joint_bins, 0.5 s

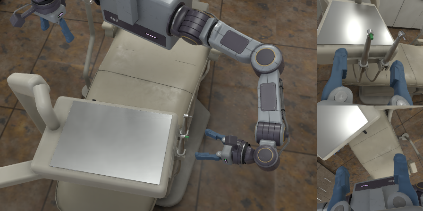R joints 158 -5 30 57 -31 -104 60, 366 -38 1201, 0 0 -100, 0 -100 0, 72. L joints 153 78 1 70 -7 -95 69, 351 425 970, 13 -94 -31, -99 -12 -7, 70. Torso joints 393. Base. Camera 780 551 1880, -44 -29 -85, -52 85 -2

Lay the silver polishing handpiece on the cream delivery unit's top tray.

128 128 128 128 128 128 128 255 84 137 159 160 129 173 125 152 128 128 128 128
